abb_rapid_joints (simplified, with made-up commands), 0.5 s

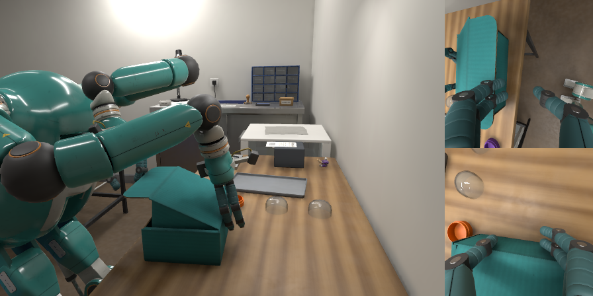R joints 92 49 -48 85 75 -88 125, 622 -116 58, 20 20 -96, 29 -95 -14, 70, tips 0 -44 146, 12 42 146, -12 43 146. L joints 129 26 -77 117 -103 83 -54, 370 -132 117, 37 -21 -90, -93 -13 -35, 43, tips 0 32 145, 12 -30 147, -12 -25 146. Torso joints 393. Base. Camera 772 -741 363, -26 93 -24, 96 26 -2
T_ROB_R: MoveAbsJ [92.2,49.1,-47.8,84.9,75.3,-88.0,125.4], v10, fine, tool0;
T_ROB_R: g_MoveTo 69.7;
T_ROB_R: Set_thumb [0.0,-44.2,145.5];
T_ROB_R: Set_index [11.5,42.4,146.4];
T_ROB_R: Set_middle [-11.5,42.9,146.5];
T_ROB_L: MoveAbsJ [128.8,26.3,-77.3,116.8,-103.4,82.5,-53.7], v10, fine, tool0;
T_ROB_L: g_MoveTo 42.9;
T_ROB_L: Set_thumb [0.0,32.2,145.3];
T_ROB_L: Set_index [11.5,-30.5,146.7];
T_ROB_L: Set_middle [-11.5,-25.0,145.5];
Set_torso [392.9];
Set_base [0.0,0.0,0.0];

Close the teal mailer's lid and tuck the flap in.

T_ROB_R: MoveAbsJ [92.1,49.1,-47.8,85.2,75.4,-88.1,125.5], v10, fine, tool0;
T_ROB_R: g_MoveTo 70.3;
T_ROB_R: Set_thumb [0.0,-44.6,145.5];
T_ROB_R: Set_index [11.5,42.8,146.4];
T_ROB_R: Set_middle [-11.5,43.4,146.4];
T_ROB_L: MoveAbsJ [126.3,26.8,-82.4,111.8,-109.4,80.8,-58.8], v150, fine, tool0;
T_ROB_L: g_MoveTo 48.8;
T_ROB_L: Set_thumb [0.0,32.0,145.3];
T_ROB_L: Set_index [11.5,-31.5,146.3];
T_ROB_L: Set_middle [-11.5,-36.7,147.3];
Set_base [0.0,-0.1,0.0];
